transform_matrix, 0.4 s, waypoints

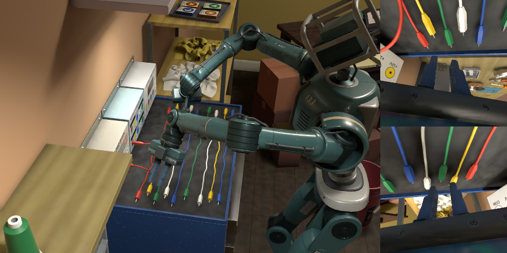R 569 -240 48, 19 -55 -81, 95 31 1, 22. L 576 265 73, 26 51 -82, -90 44 -1, 23. Base. Camera 319 1377 1082, 11 -81 -57, -99 -15 3
right matrix: -0.247 0.951 0.189 0.569 0.772 0.310 -0.555 -0.240 -0.586 0.009 -0.810 0.048; gripper: 0.022
left matrix: -0.354 -0.899 0.257 0.576 -0.739 0.438 0.512 0.265 -0.573 -0.009 -0.820 0.073; gripper: 0.023
base: 0.000 0.000 0.000

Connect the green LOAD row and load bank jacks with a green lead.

right matrix: -0.246 0.951 0.187 0.569 0.772 0.309 -0.556 -0.240 -0.586 0.007 -0.810 0.047
left matrix: -0.255 -0.949 0.183 0.576 -0.778 0.314 0.544 0.265 -0.574 -0.003 -0.819 0.046
